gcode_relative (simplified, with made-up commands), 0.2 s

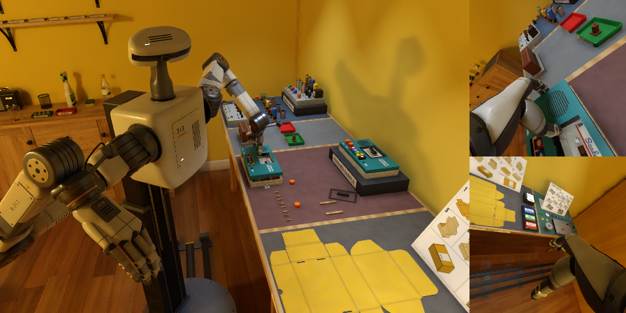R 326 -502 422, 0 0 -100, 100 0 0, 96, tips 15 -12 123, 21 106 124, 4 106 125, -13 107 122, -28 104 102. L 110 607 70, -1 -1 -100, 57 -82 0, 78, tips 15 -1 124, 24 -94 126, 6 -94 125, -10 -42 56, -22 -41 51. Base. Camera 731 -831 891, -41 78 -48, 90 44 -5

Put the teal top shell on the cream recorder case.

T2 G91 G1 X0.0 Y0.1 Z-4.2 A-0.5 B-0.1 C0.0 S63.2
